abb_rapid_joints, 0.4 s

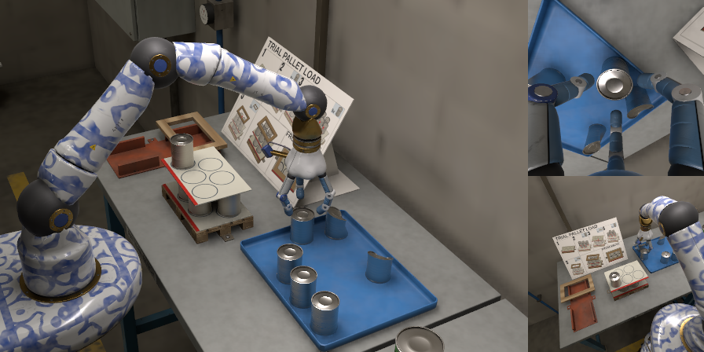R joints -12 42 -26 80 19 63 -26, 598 -41 98, -1 0 -100, 99 15 -1, 62, tips 0 -39 146, 34 19 146, -34 20 146. Torso joints 536. Base. Camera -111 -1189 1048, 39 74 -55, 89 -46 1
MoveAbsJ [-12.3,41.6,-26.4,80.1,19.5,63.3,-26.2], vmax, fine, tool0;
g_MoveTo 62.4;
Set_thumb [0.0,-39.4,146.3];
Set_index [34.1,19.2,146.1];
Set_middle [-33.6,19.7,146.3];
Set_torso [536.4];
Set_base [0.0,0.0,0.0];

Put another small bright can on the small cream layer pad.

MoveAbsJ [-11.7,43.6,-25.4,81.6,20.3,59.7,-26.9], vmax, fine, tool0;
g_MoveTo 67.6;
Set_thumb [0.0,-42.4,146.3];
Set_index [36.1,21.2,146.1];
Set_middle [-36.6,20.7,146.2];
Set_base [0.1,0.2,0.0];
